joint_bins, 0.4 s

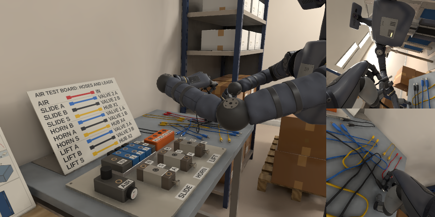R joints -7 78 -18 128 31 -58 63, 421 -357 835, 0 0 -100, 99 -14 0, 14, tips 17 26 106, 18 67 107, 6 43 74, -10 40 66, -21 39 59. L joints 68 10 -60 63 145 -97 -115, 446 -83 1057, -36 -75 -56, 80 6 -59, 1, tips 20 -35 106, 18 -57 109, 6 -45 62, -10 -43 56, -22 -42 51. Torso joints 677. Base. Camera 449 938 1251, 18 -95 -25, -98 -19 0

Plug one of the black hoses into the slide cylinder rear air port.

135 115 126 130 119 106 139 38 128 128 128 128 128 128 128 128 128 128 128 128 128 128 128 128 128 128 128 128 128 128 0 128 128 128 128 128 128 128 128 128 128 128 128 128 128 128 128 128 128 128
